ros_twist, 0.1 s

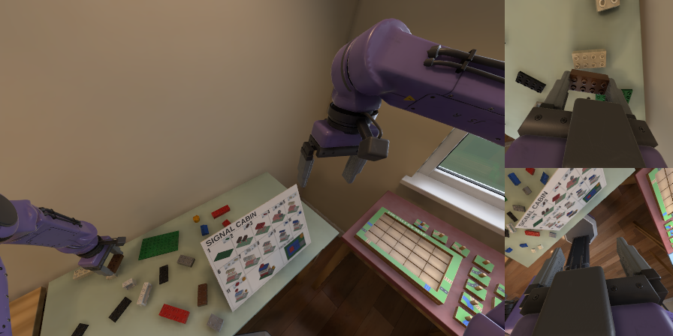R 377 -195 519, 0 0 -100, 0 -100 0, 94. L 447 499 66, 0 0 -100, 100 -4 0, 62. Base. Camera 134 -10 769, 75 -8 -65, -11 -99 0

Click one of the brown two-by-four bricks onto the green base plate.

right_twist: {linear: {x: 0.000, y: 0.000, z: 0.000}, angular: {x: 0.00, y: 0.00, z: 0.00}}
right_gripper: {position: 0.094}
left_twist: {linear: {x: 0.146, y: -0.141, z: -0.058}, angular: {x: 0.03, y: 0.02, z: 0.43}}
left_gripper: {position: 0.053}
cmd_vel: {linear: {x: 0.000, y: 0.000}, angular: {z: 0.00}}
